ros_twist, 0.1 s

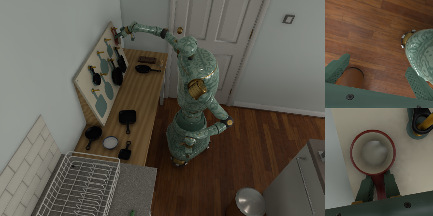R 631 -542 1133, 81 -25 -53, 30 95 0, 19. L 159 456 696, 2 -1 -100, -24 -97 0, 110. Base. Camera 543 1344 2218, -13 -67 -73, -99 15 4

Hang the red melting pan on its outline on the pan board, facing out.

right_twist: {linear: {x: 0.004, y: -0.002, z: -0.002}, angular: {x: 0.00, y: 0.00, z: 0.00}}
right_gripper: {position: 0.038}
left_twist: {linear: {x: 0.000, y: 0.000, z: 0.000}, angular: {x: 0.00, y: 0.00, z: 0.00}}
left_gripper: {position: 0.110}
cmd_vel: {linear: {x: 0.000, y: 0.000}, angular: {z: 0.00}}
